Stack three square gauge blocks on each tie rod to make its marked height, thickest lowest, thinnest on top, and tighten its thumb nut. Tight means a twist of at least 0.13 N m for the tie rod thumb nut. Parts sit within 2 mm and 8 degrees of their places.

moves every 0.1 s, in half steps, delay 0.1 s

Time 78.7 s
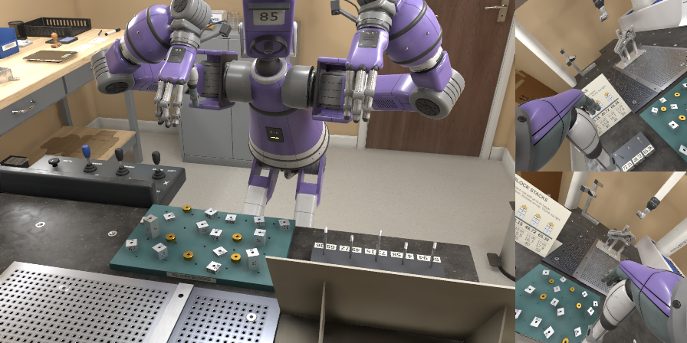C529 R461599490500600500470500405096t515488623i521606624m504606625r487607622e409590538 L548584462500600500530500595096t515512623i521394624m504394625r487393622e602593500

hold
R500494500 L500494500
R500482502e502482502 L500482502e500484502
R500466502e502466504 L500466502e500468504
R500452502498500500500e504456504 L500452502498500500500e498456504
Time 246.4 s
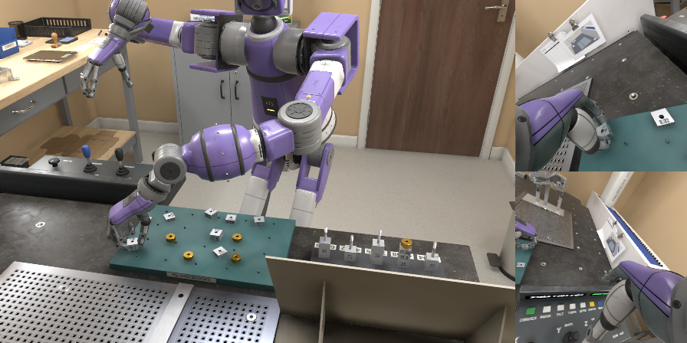C529 R400607556500600500427500432096t515488623i521606624m504606625r487607622e399584642 L429664461500600499598500521019t515470624i524436625m506436625r490459559e525605482

L556474494500486500500e559476477
L578476491502478500500
L592478492502474500500
L600480491500472498500
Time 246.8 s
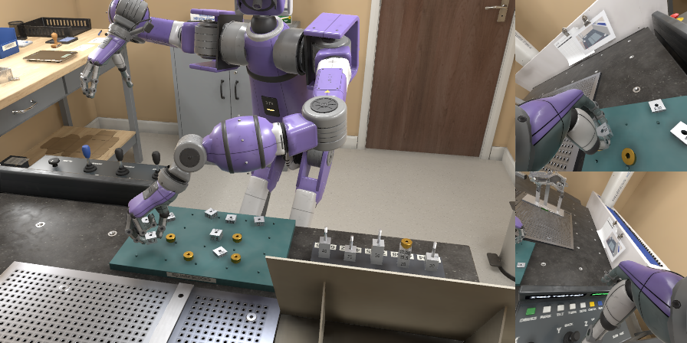C529 R400607556500600500427500432096t515488623i521606624m504606625r487607622e399584643 L445659460500600499593501536019t515470624i524436625m506436625r490458556e542601477

L602480490500472498500
L602482490502472500500e595484502
L606482489502470500500e594482508
L604480490502470500500e591484515
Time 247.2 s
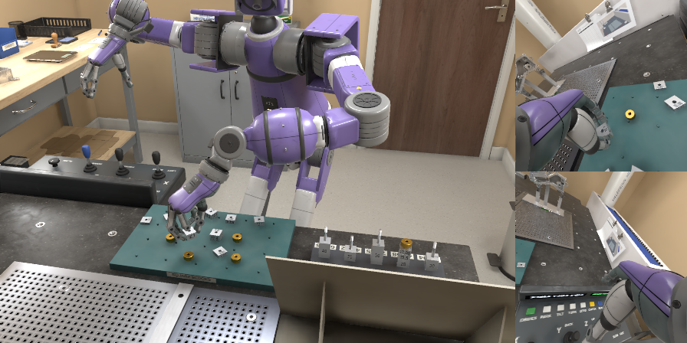C529 R400607556500600500427500432096t515488623i521606624m504606625r487607622e399584643 L468655457500600499583501555019t515470624i524436625m506436625r490458556e564598478

L602478490502472500500e589484522
L602480490502472498500
L602480488502472498500
L604482490500472498500
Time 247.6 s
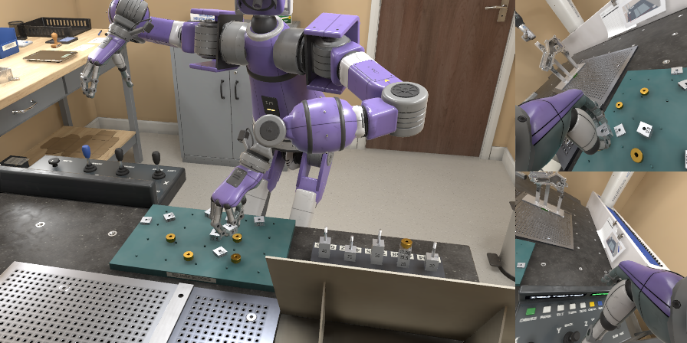C529 R400607556500600500427500432096t515488623i521606624m504606625r487607622e399584643 L491650455500600500569500572019t515470624i524436625m506436625r490458556e583595483

L604480490500470498500
L602480490502472500500
L604480490502472500500
L602482490502472498500
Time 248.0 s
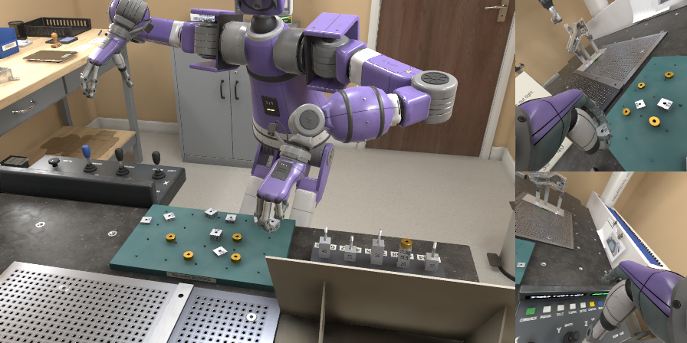C529 R400607556500600500427500432096t515488623i521606624m504606625r487607622e399584643 L514646453499600500552500586019t515470624i524436625m506436625r490458556e600592494

L602480488500472498500
L602482490500470500500
L600488491502470500500
L590498491502474500500
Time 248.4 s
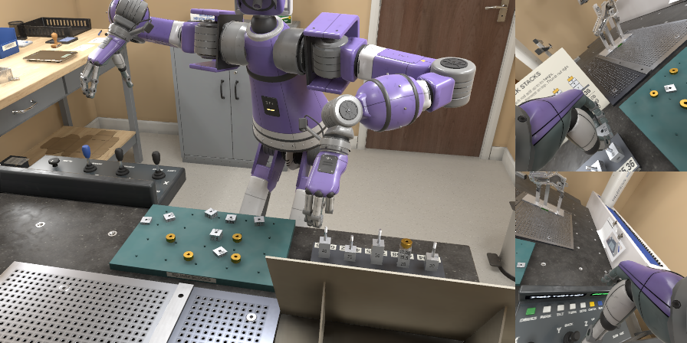C529 R400607556500600500427500432096t515488623i521606624m504606625r487607622e399584643 L536642451500600500532500595019t515470624i524436625m506436625r490458556e612588507

L582506491500478500500
L558516494500484498500
L536522496500490498500
L516520499
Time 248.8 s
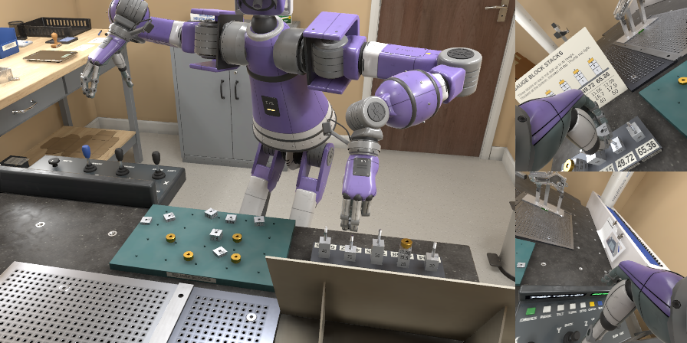C529 R400607556500600500427500432096t515488623i521606624m504606625r487607622e399584643 L550646449500600500519500598019t515470624i524436625m506436625r490458556e617586514

L508514498500498500500
L502508500
hold
hold
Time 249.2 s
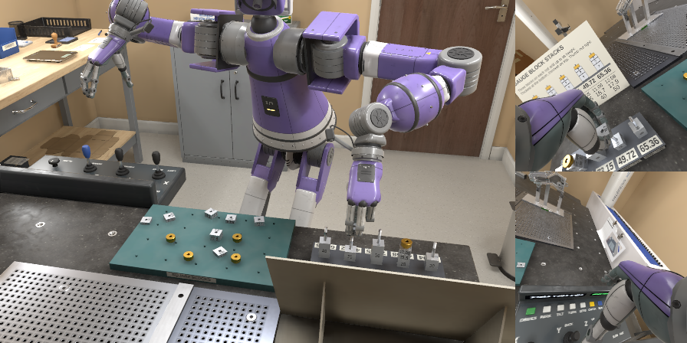C529 R400607556500600500427500432096t515488623i521606624m504606625r487607622e399584643 L551648449500600500518500598019t515470624i524436625m506436625r490458556e618586515

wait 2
L498502500
L498506500500500498500
L498510500
L498510500
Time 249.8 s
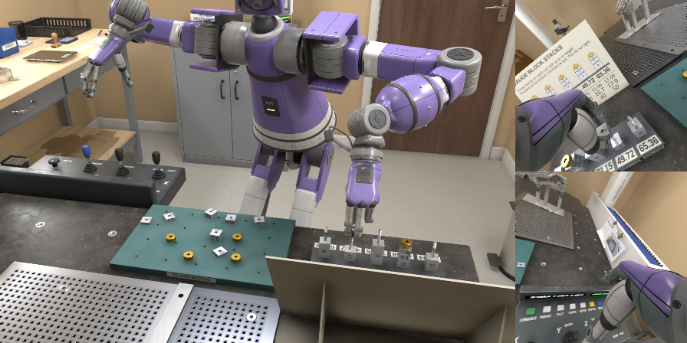C529 R400607556500600500427500432096t515488623i521606624m504606625r487607622e399584643 L550649449501600500518500598019t515470624i524436625m506436625r490458556e617586514

L500510500
L500510502
L500512502
L500512500
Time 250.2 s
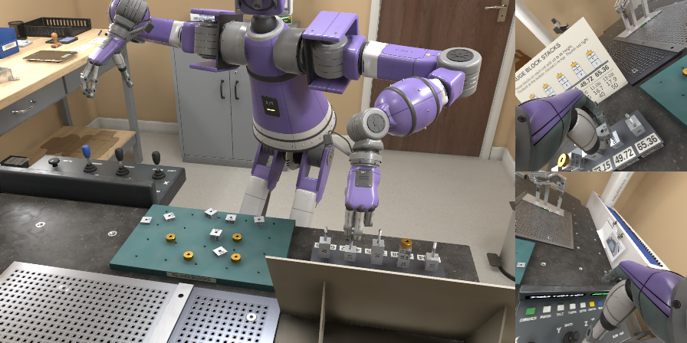C529 R400607556500600500427500432096t515488623i521606624m504606625r487607622e399584643 L550651449501600500518500598019t515470624i524436625m506436625r490458556e617586514

L500510500
L500510500
L500510500
L500510500
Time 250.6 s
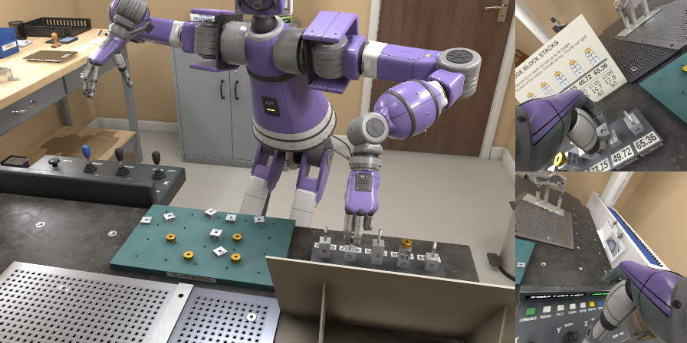C529 R400607556500600500427500432096t515488623i521606624m504606625r487607622e399584643 L550654449501600500518500598019t515470624i524436625m506436625r490458556e617587513

L498512500
L498512500
L500510500
L500510500
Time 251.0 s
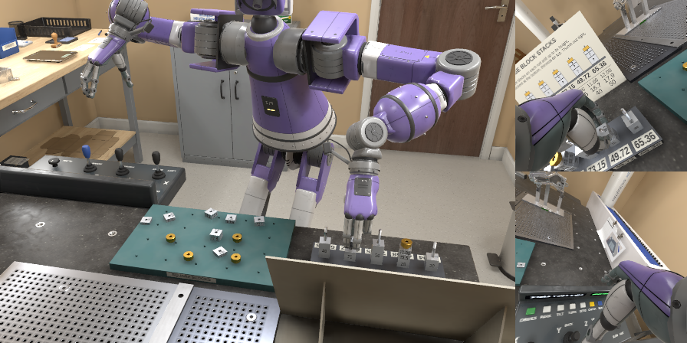C529 R400607556500600500427500432096t515488623i521606624m504606625r487607622e399584643 L550656449501600500518500598019t515470624i524436625m506436625r490458556e616587513

L500512500
L500512500
L500510500
L500508500
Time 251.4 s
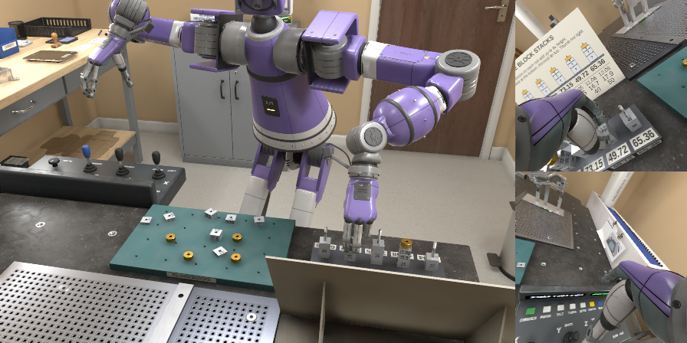C529 R400607556500600500427500432096t515488623i521606624m504606625r487607622e399584643 L550659449501600500518500598019t515471624i524436625m506436625r490458556e616587512

hold
L500500500500500500500
hold
hold
hold
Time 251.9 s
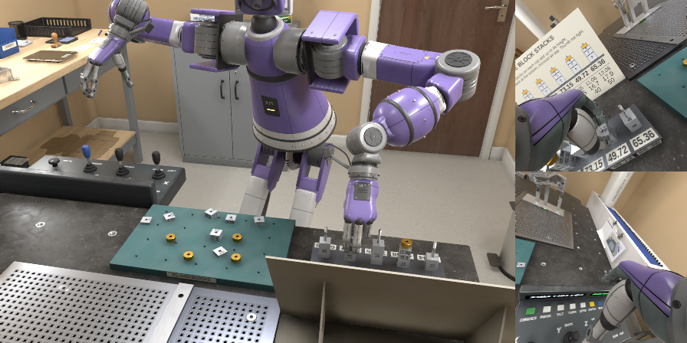C529 R400607556500600500427500432096t515488623i521606624m504606625r487607622e399584643 L550659449501600500518500598019t515471624i524436625m506436625r490458556e616587512

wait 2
Lt501487497m500506497r500499500
Lt500494499i499503499m500503499
L500500500t500501500i500499500m500500501r500501500
Lm500499500r500501500
L500498500t500501500i500498500m500498500
L500490500t500502500i500498500m500498500
L500478500t500503500i500497500m500497500
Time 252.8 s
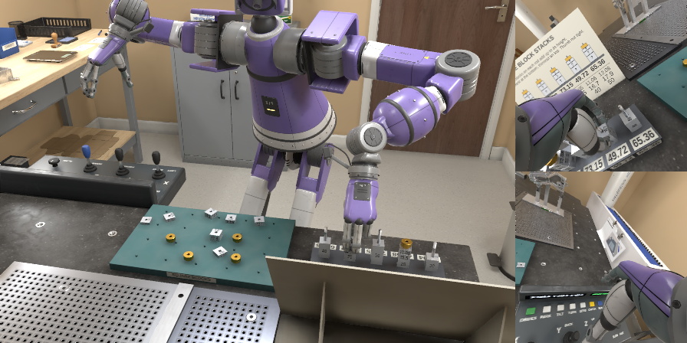C529 R400607556500600500427500432096t515488623i521606624m504606625r487607622e399584643 L550658449501600500518500598023t514473624i524434625m506434625r490458556e616587512

L500464500t500503500i500497500m500497500
L500456500i500497500m500497500r500501504
L500464500r500501505
L500476500t501501500r500501508
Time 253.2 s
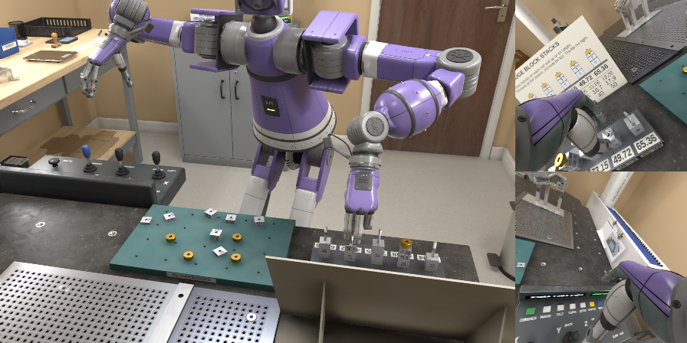C529 R400607556500600500427500432096t515488623i521606624m504606625r487607622e399584643 L550650449501600500518500598030t514476624i524431625m506431625r490459558e617586514

L500488500i500499500m500499500
Lr500500504
Lr500500502
hold
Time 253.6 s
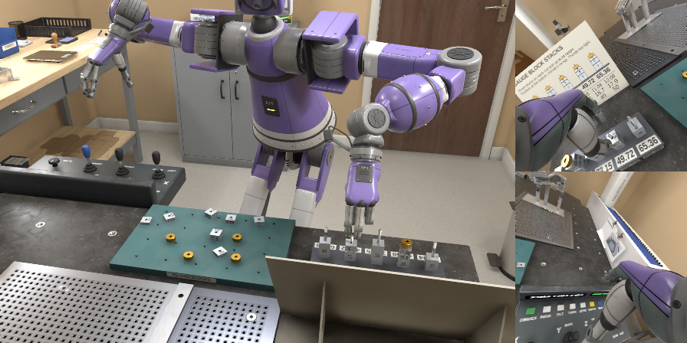C529 R400607556500600500427500432096t515488623i521606624m504606625r487607622e399584643 L550648449501600500518500598032t515476624i524430625m506430625r490460565e617586514

hold
Lt500504501i500495501m500504498
Lt499515502i497483502m499517486
Lt500527501i496474501m499524470
Lt500530498i493472498m500521456
Lt501522496i494481496m501511467r500500501
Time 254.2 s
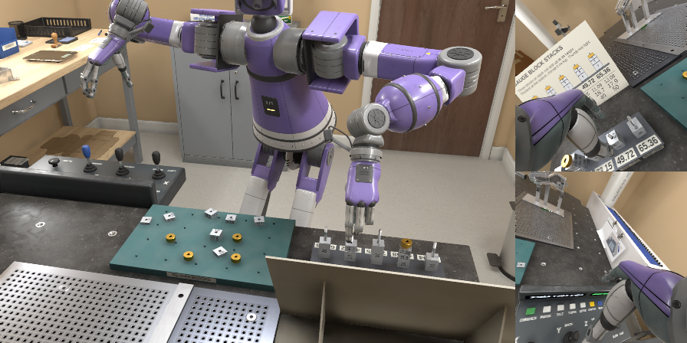C529 R400607556500600500427500432096t515488623i521606624m504606625r487607622e399584643 L550648449501600500518500598051t515496626i521409627m505451604r490460565e617586514

Lt500512497m501503482
Lm501501494
Lm500499496
hold
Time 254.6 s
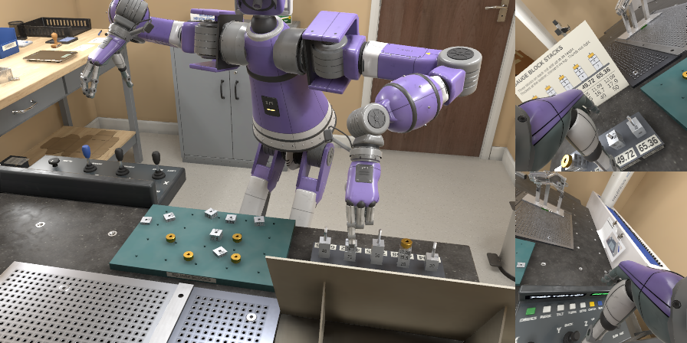C529 R400607556500600500427500432096t515488623i521606624m504606625r487607622e399584643 L550648449501600500518500598069t515512623i516399625m506457577r490460566e617586514

L498500500t500492501i499502500
L490500502t500487501i499507500
L479502507t500485500i499510500
L460506513t500487495i500507499
